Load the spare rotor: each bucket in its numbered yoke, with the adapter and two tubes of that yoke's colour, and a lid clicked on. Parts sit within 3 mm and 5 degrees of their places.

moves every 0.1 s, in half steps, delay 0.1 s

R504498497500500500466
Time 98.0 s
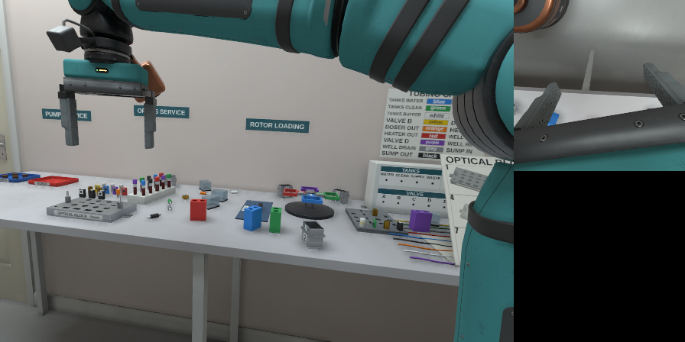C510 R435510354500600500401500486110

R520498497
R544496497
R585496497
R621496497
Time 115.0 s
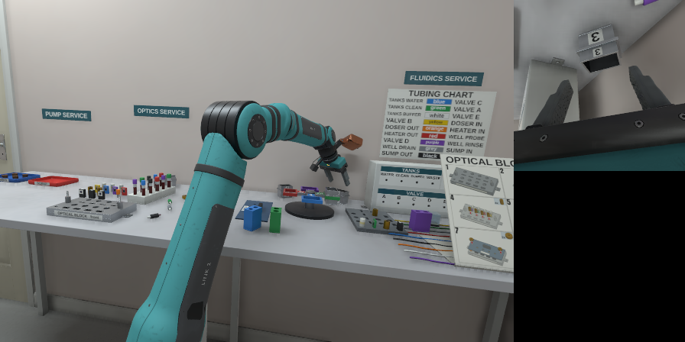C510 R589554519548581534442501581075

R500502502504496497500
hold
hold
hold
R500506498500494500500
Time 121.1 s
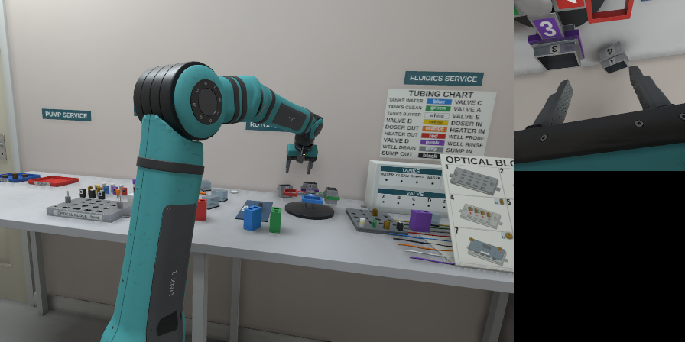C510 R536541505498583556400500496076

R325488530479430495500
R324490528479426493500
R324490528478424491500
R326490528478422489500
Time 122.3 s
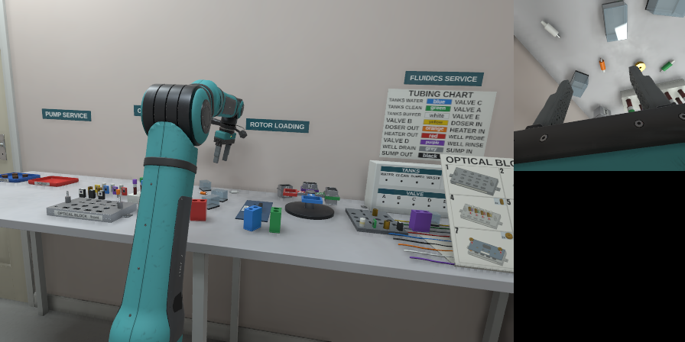C510 R454536520482598505474500403076

R335488534499434480500
R339490534501440482500
R345496533502448486500
R367508529502460488500
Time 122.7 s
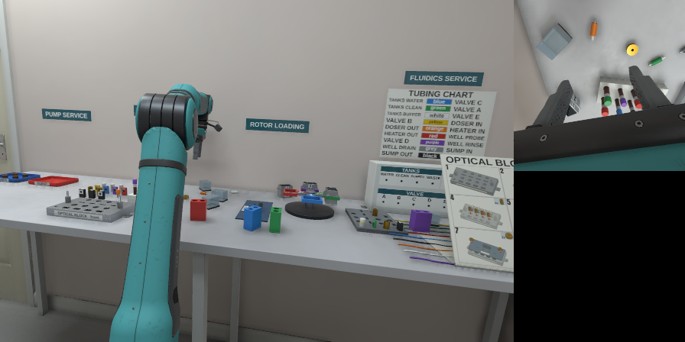C510 R428535526494600499512500401076

R402522522503470491500
R439528514501482496500
hold
R490508500500496500500
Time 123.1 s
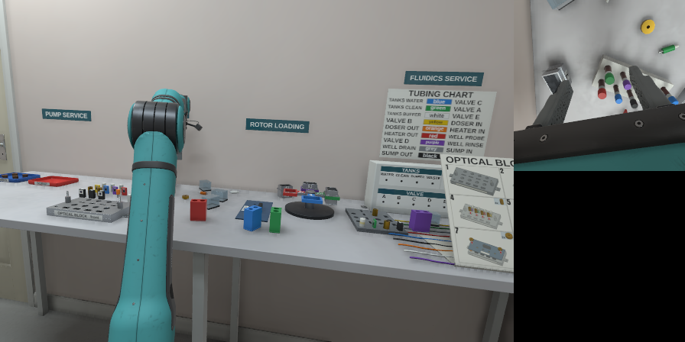C510 R409538530500600500532500405076

hold
hold
hold
hold
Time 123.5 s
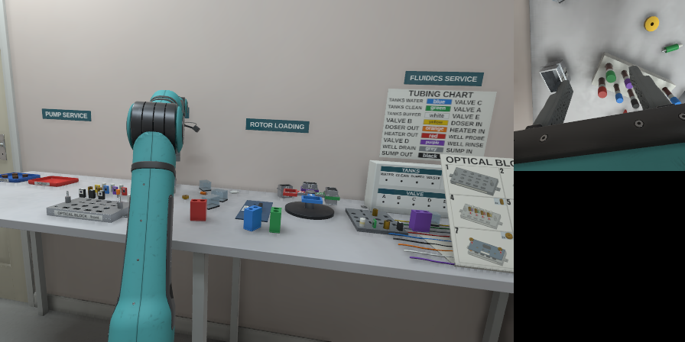C510 R408539531500600499533499406076

hold
R504498497
hold
R506496497
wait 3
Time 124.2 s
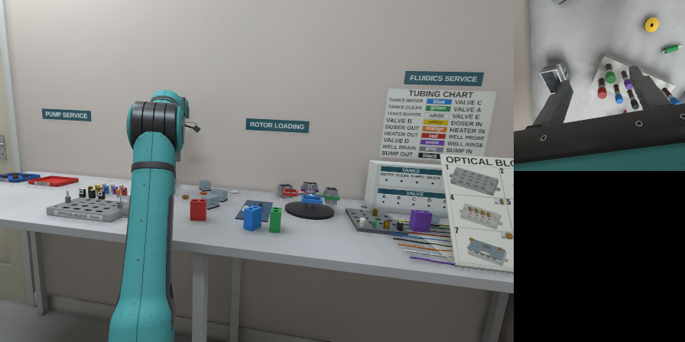C510 R408539530500600499533499406076

R500498498
R498500502500500500484
R484508515
R467518534
R439534560
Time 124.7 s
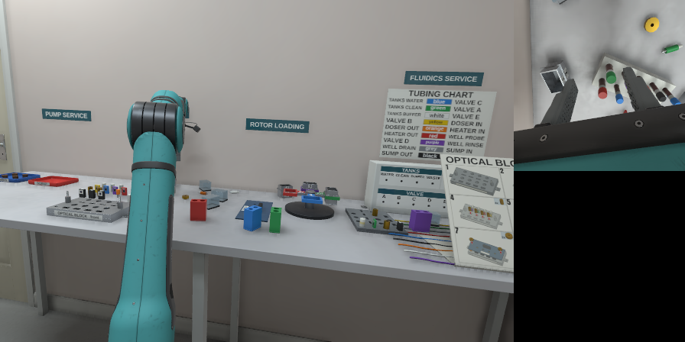C510 R408539531500600499533499406060

R420546582
R407558592502502500500
R411564589
R430564570
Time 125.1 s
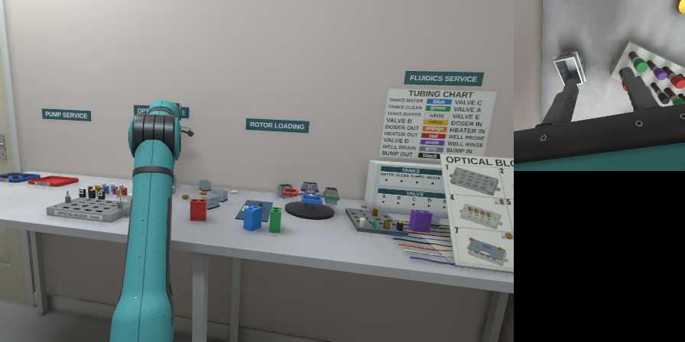C510 R397546543500600499533499406060

R453558546
R477538524500500502500
R491518507
hold
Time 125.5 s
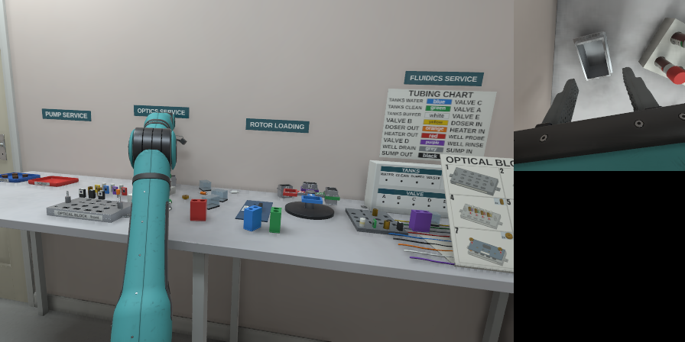C510 R387556552501600500532500405060

hold
hold
hold
R504524497
R504546497
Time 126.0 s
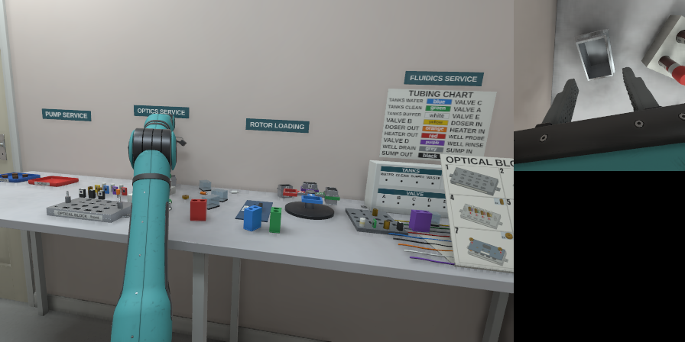C510 R386557553500600500532500405060

R504554497
R502542500
R502524500
hold
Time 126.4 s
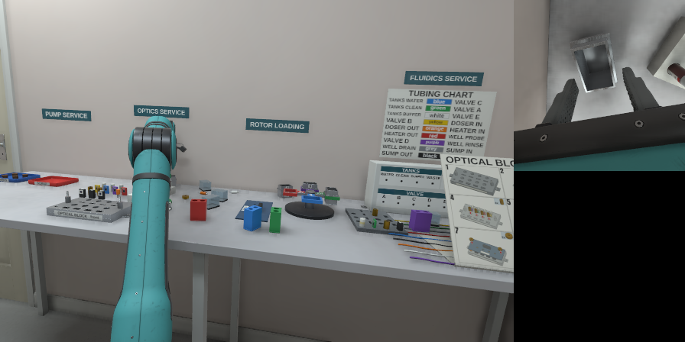C510 R387565553500600500532500405060

hold
hold
hold
R502496498500502500474
hold
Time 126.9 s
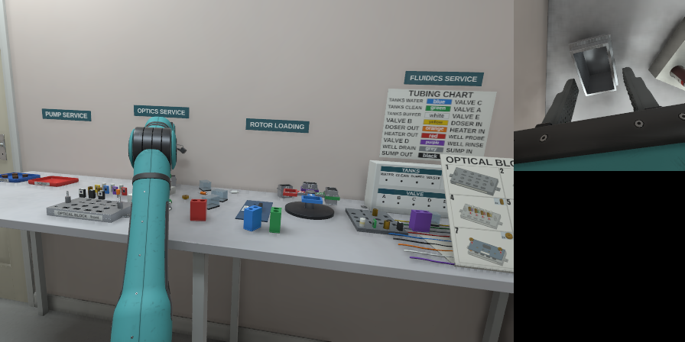C510 R387566553500600500532500405060

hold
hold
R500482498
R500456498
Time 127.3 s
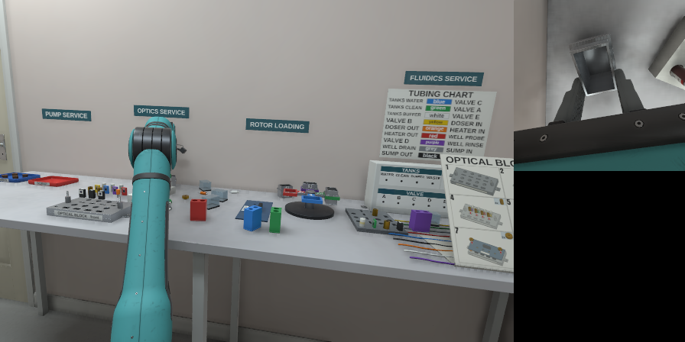C510 R387566553500600500532500405039

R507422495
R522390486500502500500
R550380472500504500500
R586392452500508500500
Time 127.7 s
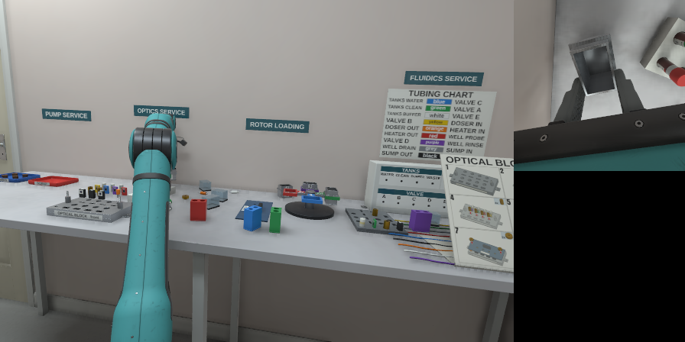C510 R387557552500600500531500405039

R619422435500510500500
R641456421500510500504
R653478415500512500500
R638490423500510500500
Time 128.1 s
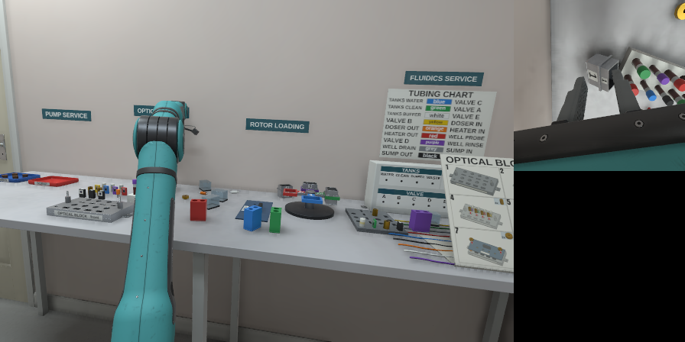C510 R407542542500600500526500404034

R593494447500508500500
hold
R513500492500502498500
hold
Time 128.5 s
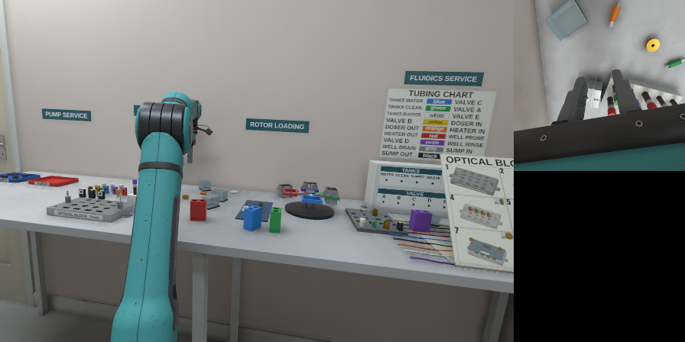C510 R421542534499600500522500402034

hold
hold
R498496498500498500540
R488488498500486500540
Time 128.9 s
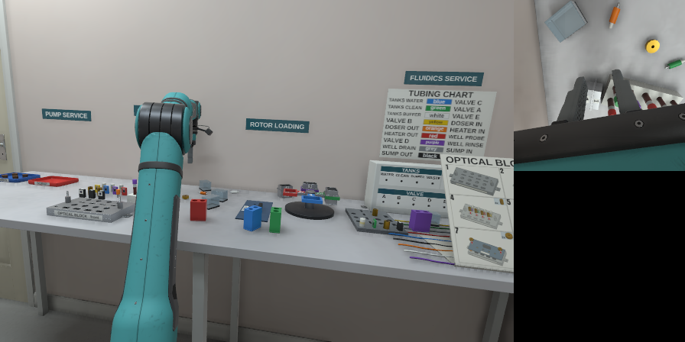C510 R421542534500600500522500402034

R475480498500468500538
R463470498500444500500
R455466499500426500500
R451464500500412500500
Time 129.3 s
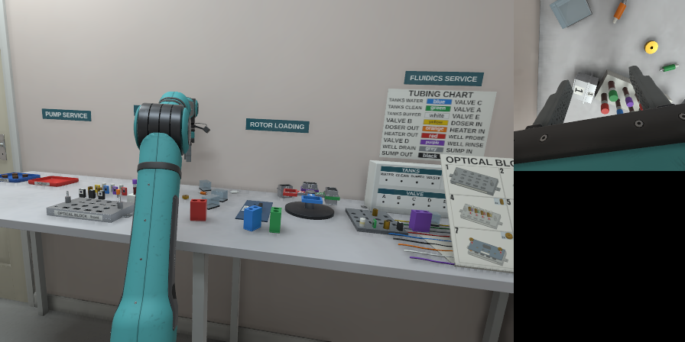C510 R418539534500600500541500409076

R449464500500404500500
R451478500500400500500
R451500500500400500500
R445534501500406500500
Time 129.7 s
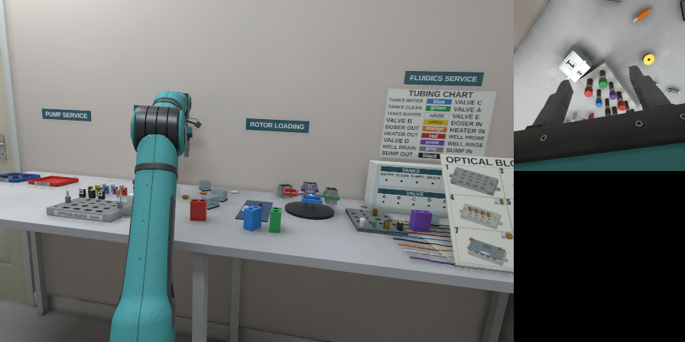C510 R410534534500600500582500442076

R441564499500418500500
R437592500500444500500
R439606500
R451600500
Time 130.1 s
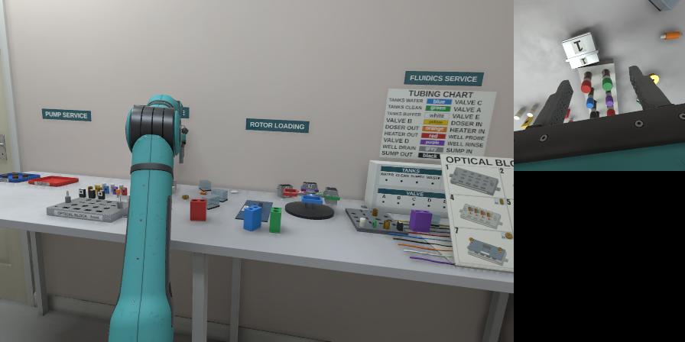C510 R400545535500600500598500482076

R469580499
R486548498
R495522497500500502500
hold
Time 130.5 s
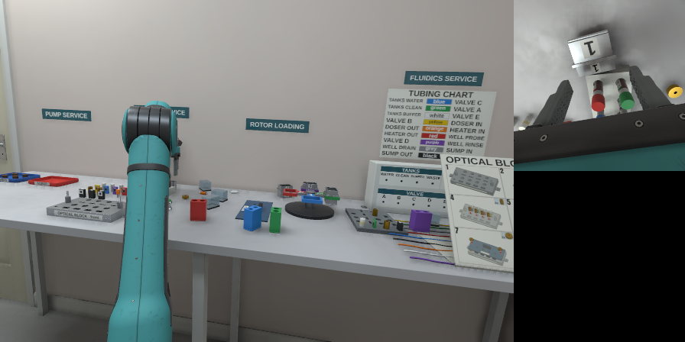C510 R394558535500600500599500484076

hold
hold
R498506500500498500500
R496518499
R494540499
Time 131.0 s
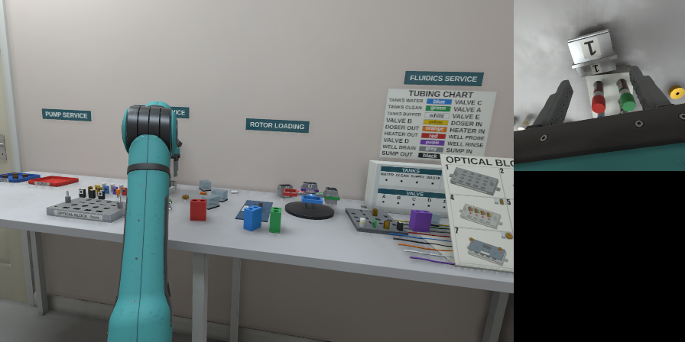C510 R394559535500600500599500484076

R498554498
R500554498
R502540498
R502522498
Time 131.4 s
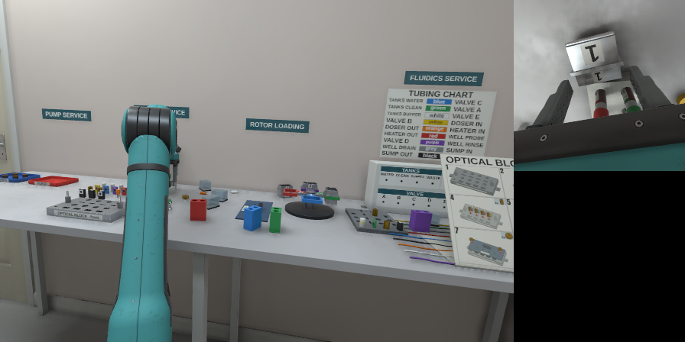C510 R393566535500600500599500485076

hold
hold
hold
hold
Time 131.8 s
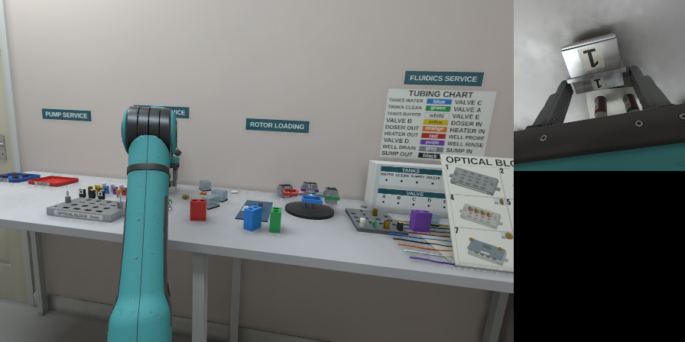C510 R393569535500600500599500485076

R502498498500500500477
hold
hold
hold
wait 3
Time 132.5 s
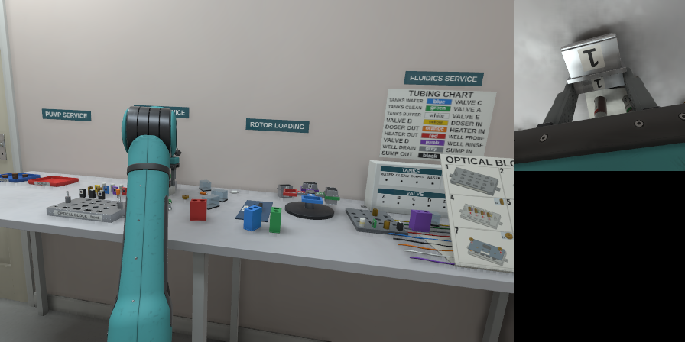C510 R393570535500600500599500485057

hold
R500484498
R500460498
R506424499500504500500
R514388498500510500500
R534366497500520500500
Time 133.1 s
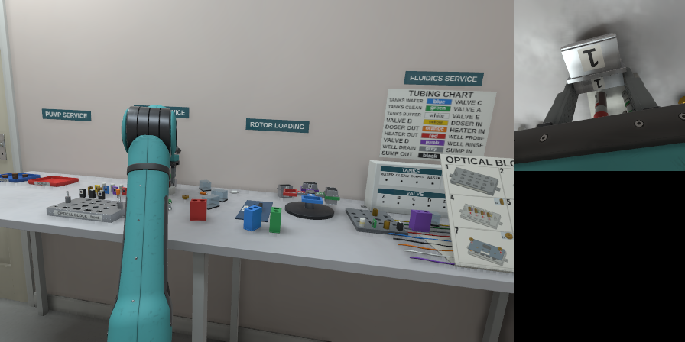C510 R393565535500600500599500485058

R558358495502530500500
R588368494502538500500
R616384492502542500500
R638406490500546500500
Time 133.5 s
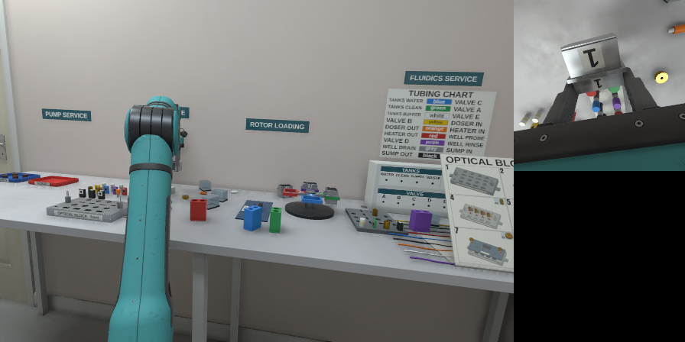C510 R401544534500600500596500471058

R650426488500550500500
R658444487500554500500
R662458486500556500500
R664474488500556498500
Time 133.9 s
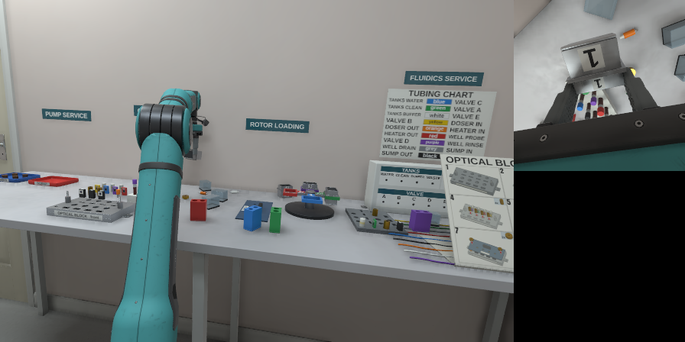C510 R424531533499600500584500446058

R666492488500558498500
R664510488500558498500
R662528488502558500500
R658546487502554500500
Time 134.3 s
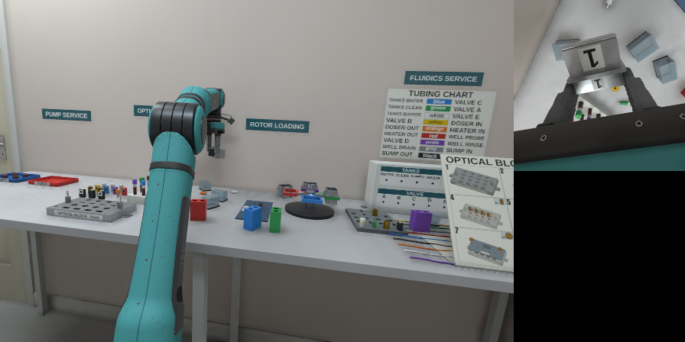C510 R447528532500600500566500424058

R650564488502552498500
R638584488500550498500
R622604491500546498500
R600620492500542498500
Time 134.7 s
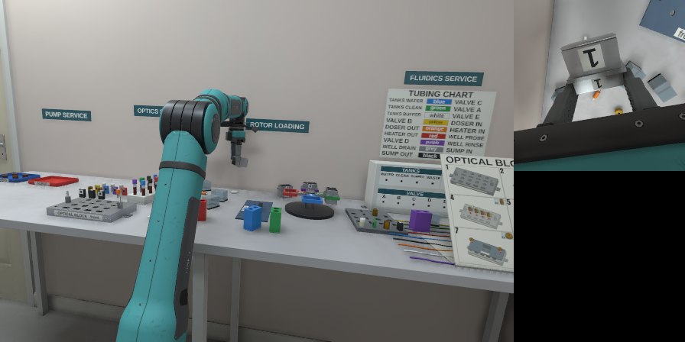C510 R476538530500600500536500407058

R572630493500536498500
R544622495500528500500
R521602495502518500500
R508574497502510500500
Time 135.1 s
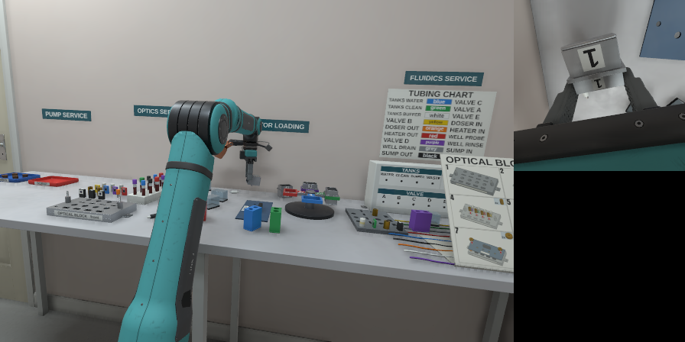C510 R490558529500600499515500401058

R501548496
R498526498
hold
hold
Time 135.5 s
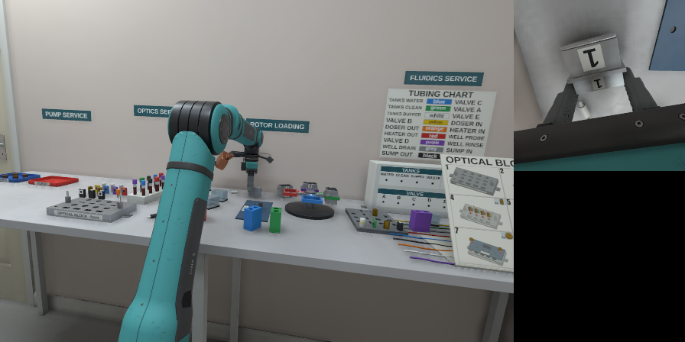C510 R491569529500600500510500401058

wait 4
R496496499
hold
hold
hold
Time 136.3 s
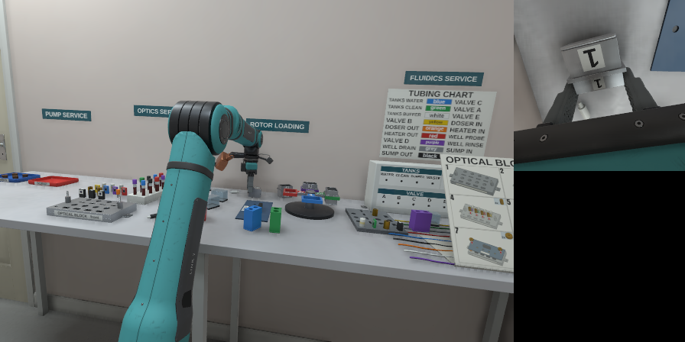C510 R491570529500600500510500401058

R497496496500500500518
hold
hold
hold
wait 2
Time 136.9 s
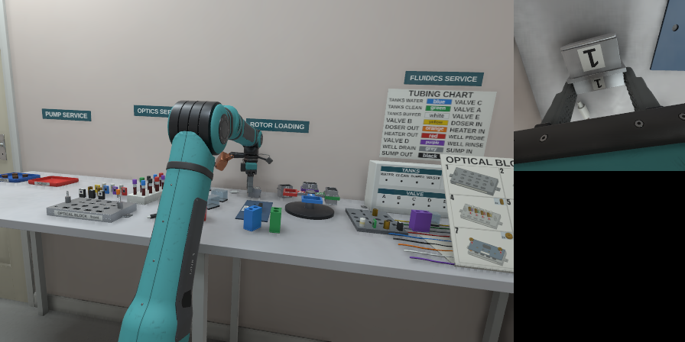C510 R491570529500600500510500401072

R498496498
R498478498
R498452498
R499418494500510502500
R498398486501524504500
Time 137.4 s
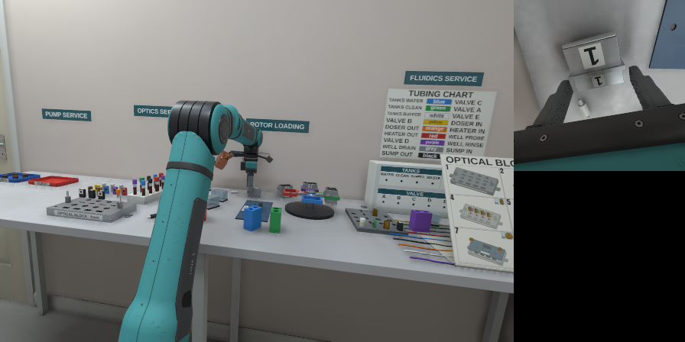C510 R490567529500600500510500401076

R496404464500550510500
R494426438503574516500
R496456422505592521500
R497476417508600523500
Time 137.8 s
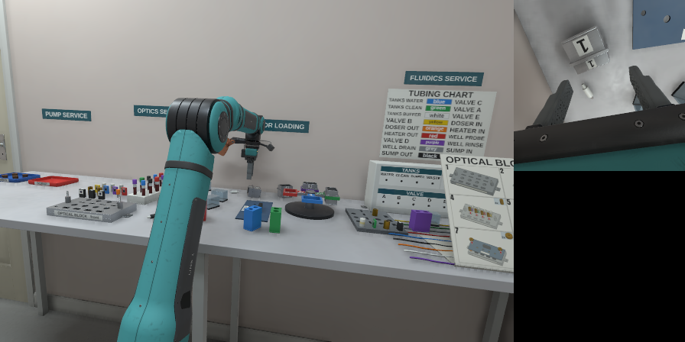C510 R490553525495600501488500401076

R496490422512604522500
R497496428513604520500
R497498432517606518500
R500498435521604515500
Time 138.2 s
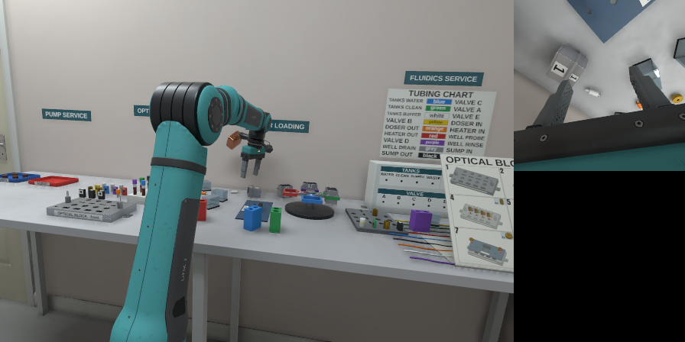C510 R490550512486598512436500423076

R500500439522604511500
R501500443523602506500
R499502470523598502500
R497502505522596501500
